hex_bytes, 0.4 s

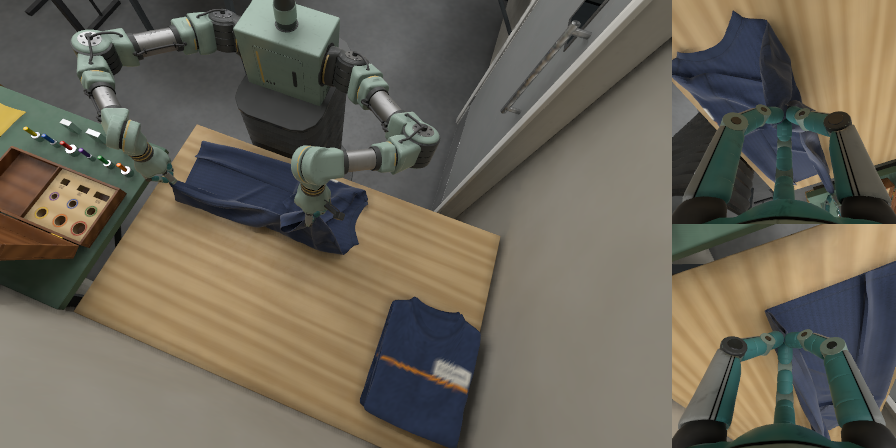R -503 906 460, 0 100 0, 91 0 41, 1, tips 0 -9 145, 7 5 143, -6 5 143. L -33 818 309, -3 99 -11, -21 -11 -97, 4, tips 0 11 144, 8 -4 143, -8 -4 143. Base. Camera 1822, 4 94 33, 100 -4 0

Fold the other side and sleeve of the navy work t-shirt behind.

8D68B4891800800800FFF8008008008008008008008008008465D490C86581484CFFF800800800800800800800800800800800800
